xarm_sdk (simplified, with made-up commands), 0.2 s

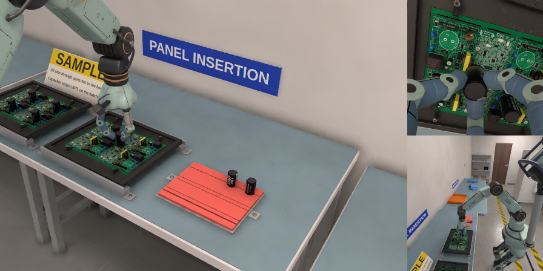R 508 121 94, -1 0 -100, 26 96 0, 19, tips 0 -18 146, 15 9 147, -15 9 146. Base. Camera -161 -540 682, 72 44 -54, 54 -84 4
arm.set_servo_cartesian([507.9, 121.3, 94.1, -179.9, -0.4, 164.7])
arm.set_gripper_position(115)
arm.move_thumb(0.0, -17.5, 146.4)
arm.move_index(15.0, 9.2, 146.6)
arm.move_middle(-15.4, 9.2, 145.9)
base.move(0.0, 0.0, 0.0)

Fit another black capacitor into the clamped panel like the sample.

arm.set_servo_cartesian([502.8, 139.6, 94.1, -179.9, -0.4, 174.2])
arm.set_gripper_position(29)
arm.move_thumb(0.0, -4.9, 140.6)
arm.move_index(-1.3, -1.4, 137.1)
arm.move_middle(-0.5, 0.4, 137.5)
base.move(-0.1, 0.0, 0.0)
